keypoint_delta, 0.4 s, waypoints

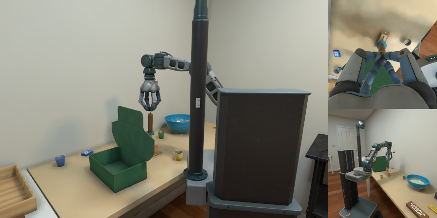R -78 214 1095, 1 100 1, 44 1 -90, 21, tips 0 -20 157, 20 0 157, 0 20 157, -20 0 156. Base. Camera 504, 0 20 98, 100 0 0

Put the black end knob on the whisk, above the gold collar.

R498505500507500487495500513t500508496i486500494m500485493r511500495 B500500500
